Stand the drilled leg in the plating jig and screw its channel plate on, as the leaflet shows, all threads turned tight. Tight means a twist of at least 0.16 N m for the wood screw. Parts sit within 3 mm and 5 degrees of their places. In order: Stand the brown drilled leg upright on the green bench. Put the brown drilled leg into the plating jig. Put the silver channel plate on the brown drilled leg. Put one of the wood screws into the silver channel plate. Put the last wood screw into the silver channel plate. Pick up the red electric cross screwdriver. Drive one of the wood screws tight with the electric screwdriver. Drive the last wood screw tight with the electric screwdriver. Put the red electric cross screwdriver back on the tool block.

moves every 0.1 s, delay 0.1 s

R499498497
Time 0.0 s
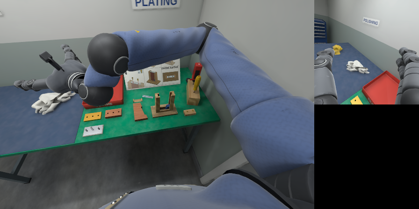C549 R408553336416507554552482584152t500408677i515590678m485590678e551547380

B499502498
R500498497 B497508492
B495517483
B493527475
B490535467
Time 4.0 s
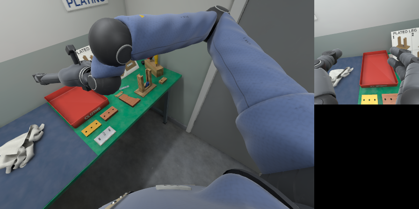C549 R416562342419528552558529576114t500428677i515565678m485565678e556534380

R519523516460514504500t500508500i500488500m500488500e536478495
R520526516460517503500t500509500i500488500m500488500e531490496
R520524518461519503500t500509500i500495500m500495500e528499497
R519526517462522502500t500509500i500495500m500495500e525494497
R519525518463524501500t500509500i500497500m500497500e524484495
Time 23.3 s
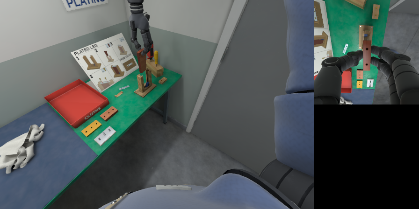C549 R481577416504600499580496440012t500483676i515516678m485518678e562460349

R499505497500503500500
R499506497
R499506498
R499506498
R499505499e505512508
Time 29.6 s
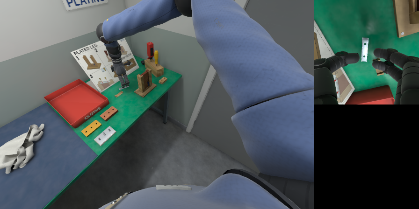C549 R440640418501600500552500414029t500473658i515524660m485524660e530510372

hold
hold
R480494499500501500500
R463490499500502500500
R462496498500502500500
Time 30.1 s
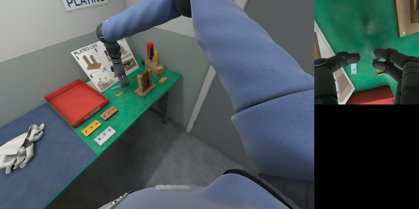C549 R437639419500600500551500414027t500474659i515524660m485524660e528511372

R475505498500502500500
R489506499
R497502499
hold
hold
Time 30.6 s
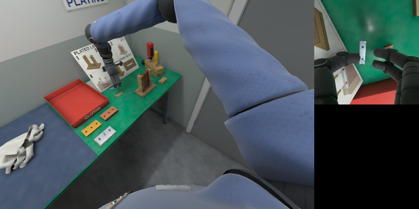C549 R426640419500600500549499413027t500474659i515524660m485524660e517514370

R498502499500507500500t500496500i500504500m500505500
R497505500500513500500
R497507500500516500500t500496500i500504500m500504500
R497506500500517500500
R497506499500517500500e495512501
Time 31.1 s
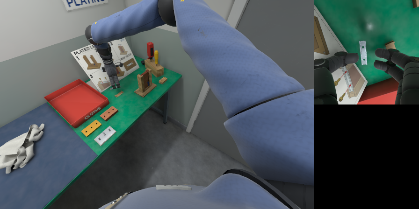C549 R425642419500600500535500406035t500471659i515528660m485528660e517518371

R497506500501516500500
R497506500501516500500
R497508500500514500500
R498510499500509500500
R498510498
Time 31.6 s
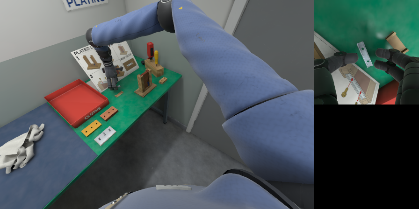C549 R424647420500600500505500400036t500470659i515529660m485529660e516524372

R499508499
R500506499
R501503496
R503501493500498500500
R504499492
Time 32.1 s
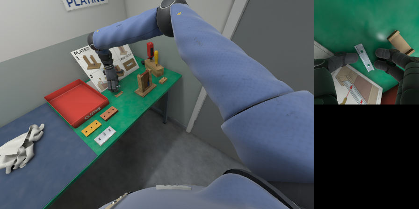C549 R424650419500600500503500400036t500470659i515528660m485528660e516526372

R504499493500498500500
R502499496
hold
hold
R500499497t500505500i500496500m500496500
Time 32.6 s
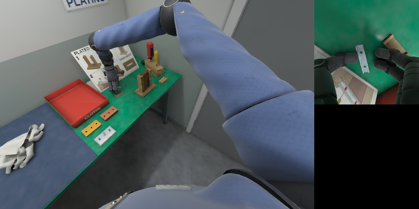C549 R425650417500600500506500400036t500470659i515528660m485528660e518525373

R501498495t500504500i500499500m500499500
Rt500507498i500497499m500497499
Rt500508497i500495498m500495498
R497499500500498500500t500508496i500494497m500494497
R496499501500496500500t500497501i500500501m500500501
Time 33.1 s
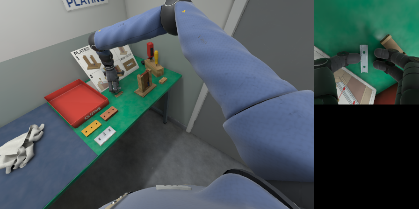C549 R426650416500600500506500400022t500479656i515523659m485524659e519525373

R495499500500495500500t500498502i500499501m500499501
R495498500501495500500t500495503i500502502m500501502
R496499499501496500500
R497500499
R498500499500499500500
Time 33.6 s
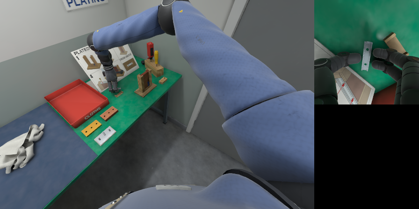C549 R424650416500600500514500401024t500476658i515523660m485523660e517525372

R499500499
hold
hold
Rt500505500i500496500m500496500
Rt500506500
Ri500496500m500495500
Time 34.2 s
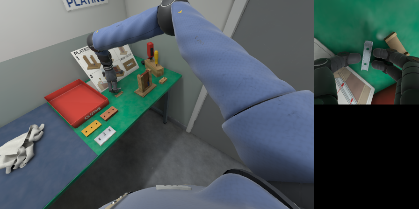C549 R423651416500600500515500401021t500478658i515522660m485521660e516525372

Rt500503500i500496500m500496500
Rt500502500i500496500m500496500
Rt500502501i500496501m500496501
Rt500500501i500501501m500496501
Rt500498500m500499500
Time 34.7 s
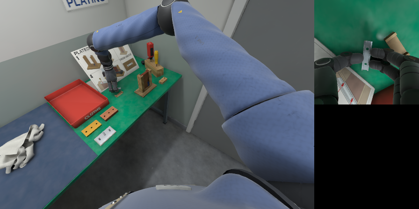C549 R423651416500600500515500401012t500482659i515517660m485515660e516525372

Rt500501499i500499499
Rt500503498i500497499m500499499
hold
R499496498
R499492498m500498499
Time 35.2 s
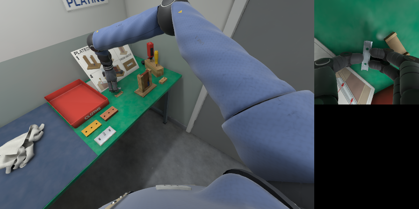C549 R423650416500600500515500401011t500482658i515516660m485515660e517525372

R499489499t500503499
R500484499500499501500m500497499
R506473499500496500500
R512461499500492500500
R517454499500489500500e516465496
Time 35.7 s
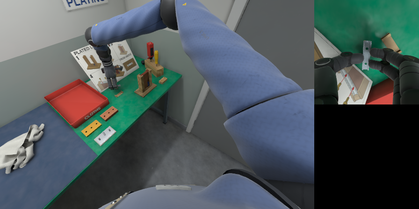C549 R426639416499600500521501402010t500482658i515516660m485515660e521517372

R521452498500487500500
R522451499500486499500
R522453498499486499500
R525455499499485499500
R531460499500484499500
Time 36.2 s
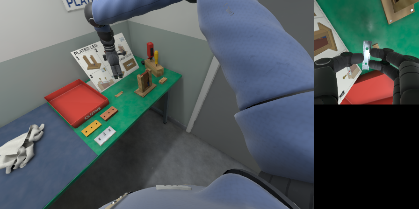C549 R438615416499600500545501411010t500483658i515516660m485515660e533497368

R540471499500484499500
R547483498499485500500
R550493498499485500500e542486497
R551497499500486499500e541488496
R551498498500486499500e540491496
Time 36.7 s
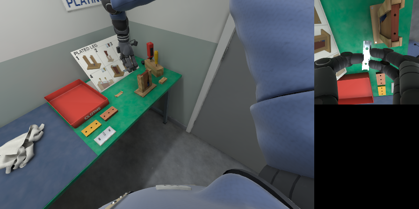C549 R462607415499600501568501427010t500483658i515516660m485515660e555486365

R550498498500486499500i500499500m500496498
R542503498499489499500
R530508499499492499500
R515507499
hold
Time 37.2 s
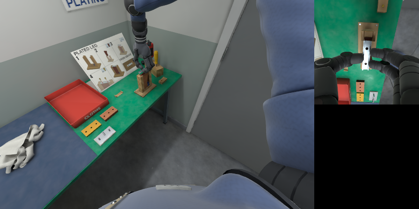C549 R481609415499600500580500440010t500482659i515516660m485515660e570484364

R499499498
hold
hold
R499503499
R497508499
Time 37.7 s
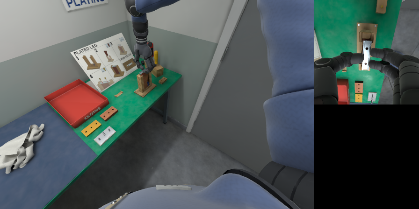C549 R481609415500600500580500440010t500482659i515516660m485515660e571484364

R497509499
R498506499
R499504499
R500504499
R500503499
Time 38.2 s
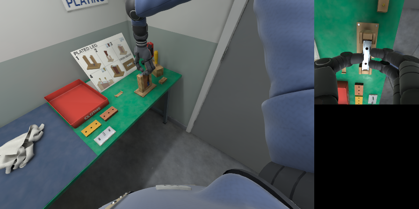C549 R480614415500600500580500440010t500482659i515516660m485515660e570487365

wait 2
Rt500502499m500498499
Rt500501500m500499500
Rt500498500i500502500m500502500
Rt500497500i500503500m500503500
Rt500495500i500505500m500505500
Rt500494500i500506500m500506500
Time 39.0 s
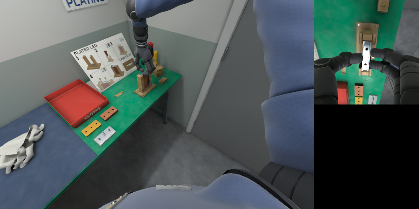C549 R481615415500600500580500440016t500479659i515518660m485518660e570487366

Rt500496500
hold
hold
hold
R499495499t500501500
R499488498
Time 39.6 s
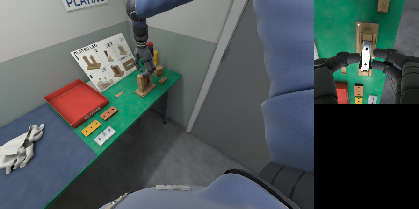C549 R481614415500600500580500440025t500475659i515523660m485522660e570487366

R506479502501497500500
R517473509500494499500e505484491
R530474517500491497500
R538481522500488496500
R541496525499486496500e511504501
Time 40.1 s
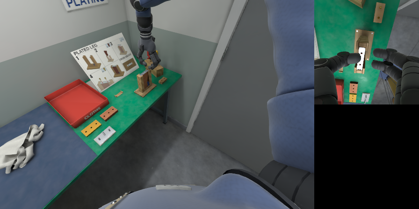C549 R490604420502600500585498448024t500476658i515523660m485522660e573480362

R538513523499486496500e512519509
R531531519499486496500e504524512
R521543512499486496500e501531515
R513548508499487496500e499539518
R512551507500487496500
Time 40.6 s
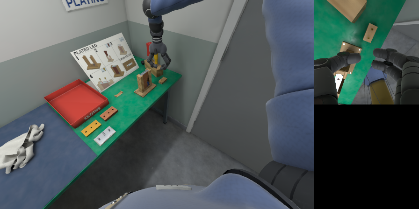C549 R507620431508600498596491474024t500476658i515523660m485522660e578492367

R511549506500488497500e496536515
R509542504500491498500e501538514
R506530502500495499500e502530510
R502514500e499515505
R499501499e498505502
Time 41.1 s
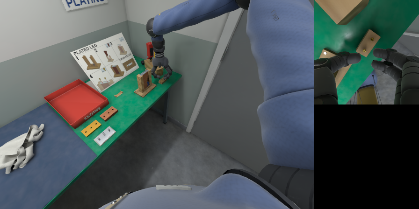C549 R511639433512599498599488488024t500476658i515523660m485522660e578505371

Re498504502
hold
hold
R498503498
R497507497t500502499i500498500m500499500
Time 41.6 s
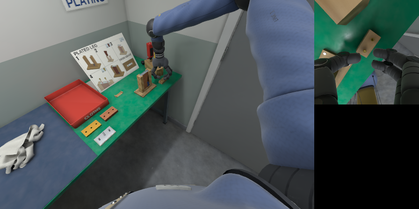C549 R511640433512599499599488488024t500476658i515523660m485522660e578506372

R498508497t500503500i500497500m500497500
R499507498t500501500i500499500m500499500
R499507499t500502499i500498499m500498499
R499506499t500499500i500500501m500500501
R499503499t500501500i500499500m500499500
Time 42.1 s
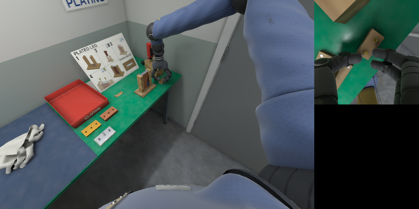C549 R510644433512599499599488488019t500479658i515520659m485520659e577509373

Rt500502500i500498500m500498500
Rt500500501i500499500m500499500
Rt500501499i500498499m500498499
Rt500500501i500499500m500499500
Rt500503500i500497500m500497500
Rt500504501i500496501m500496501
Rt500504500i500496500m500496500
Rt500504500i500495500m500495500
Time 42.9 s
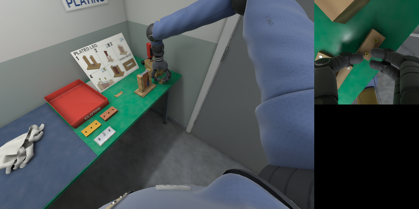C549 R510645433512599499599488488011t500483659i515516660m485516660e577509373

Rt500504500i500495500m500495500
Ri500495500m500495500
Rt500504500i500495500m500495500
Rt500504500i500495500m500496500
Rt500504500i500501500m500497500
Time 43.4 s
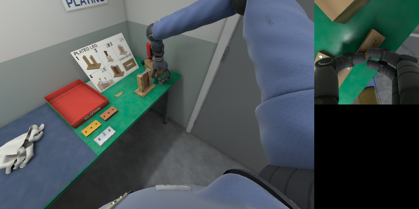C549 R510645433512599499599488488000t500487659i515510660m485510660e577509373

Rt500500499i500499499m500500499
hold
Rt500501499i500495498m500499500
hold
Ri500497499
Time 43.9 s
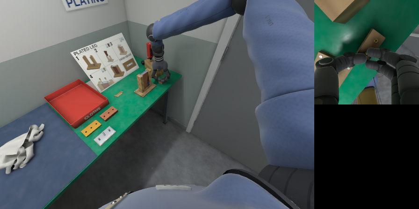C549 R510645433512599499599488488000t500488658i515509660m485508659e577509373

R500497499
R500496499
R499494499
R499493498
R499492498
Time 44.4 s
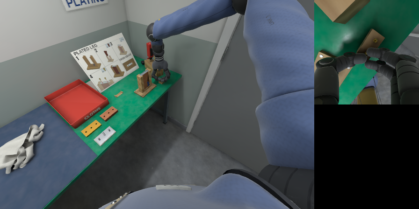C549 R510644433512599499599488488000t500489659i515509661m485506660e577509373

R500493499
R500495499
hold
hold
R499479499500495500500
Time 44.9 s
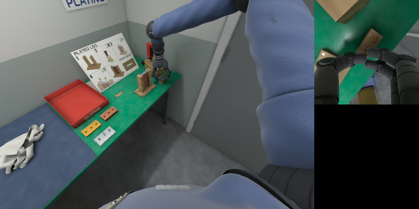C549 R511642433512599499599488488000t500489659i515509661m485506660e578508372

R499460499499491500500
R499447499499487501500
R499446498499484501500
R499444498499483501500
R498445498499483501500e499467485
